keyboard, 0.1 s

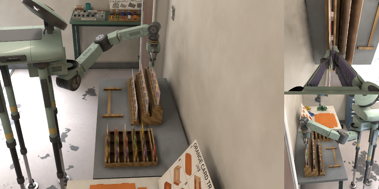R 105 873 1746, 0 100 0, -100 0 -9, 4. Base. Camera 1108, 2 54 84, 100 -4 0

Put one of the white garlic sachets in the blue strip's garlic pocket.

> z15
